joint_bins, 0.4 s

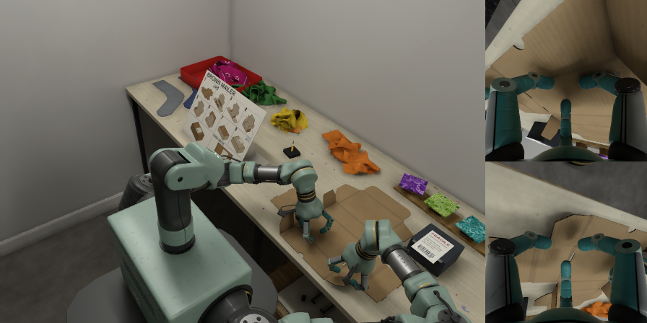R joints 86 36 -96 102 -116 83 145, 512 -116 30, 4 22 -97, 22 95 22, 43, tips 0 -33 134, 24 14 133, -24 14 133. L joints 61 25 -60 93 -143 105 114, 547 51 15, 7 -35 -94, 2 94 -35, 41, tips 0 29 133, 24 -14 133, -24 -14 133. Torso joints 326. Base. Camera -149 -433 984, 48 61 -63, 80 -60 3

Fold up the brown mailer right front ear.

134 117 131 126 130 135 135 62 128 130 126 128 128 128 128 128 128 128 128 128 128 128 128 128 76 128 127 128 128 128 128 128 128 128 128 128 128 128
